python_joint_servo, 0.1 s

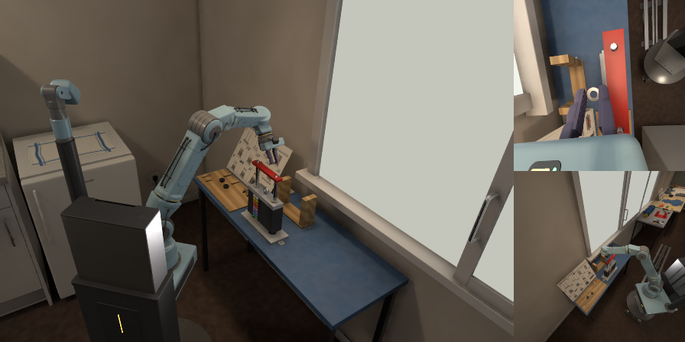R joints 42 29 17 79 -69 99 -98, 467 -359 348, -33 -40 -86, -77 64 0, 18. Torso joints 447. Base. Camera -909 -572 1108, 85 17 -50, 22 -98 3
arm.servo_j([0.731, 0.514, 0.300, 1.385, -1.206, 1.731, -1.718])
arm.gripper.move(0.018)
torso.move(0.447)
base.move(0.000, 0.000, 0.000)

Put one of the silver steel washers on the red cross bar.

arm.servo_j([0.774, 0.467, 0.261, 1.440, -1.180, 1.755, -1.686])
arm.gripper.move(0.014)
